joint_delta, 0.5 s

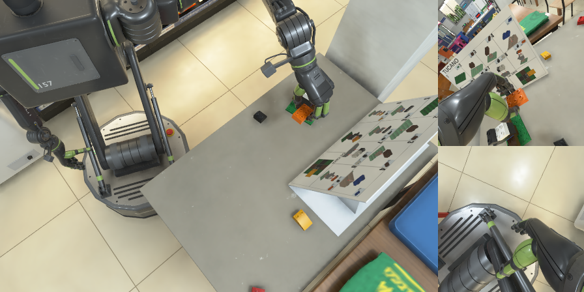R joints -45 13 -6 76 -133 23 -129, 8 -187 380, 2 78 -63, 27 -61 -74, 96, tips 15 -12 123, 21 106 124, 4 106 125, -13 107 122, -28 104 102. L joints 81 117 -81 115 76 -55 31, 309 576 899, 2 -1 -100, -89 -46 -2, 26, tips 15 -26 124, 24 -67 125, 7 -67 125, -10 -43 56, -22 -42 51. Torso joints 314. Base. Camera 650 244 1624, -39 10 -92, 29 96 -2

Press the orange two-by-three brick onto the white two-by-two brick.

R499499502503497503502500t500500500i500500500r500500500 L518594484443571512397485t502478494i499511497m499511496r500500500l501501501 T499 B500500500
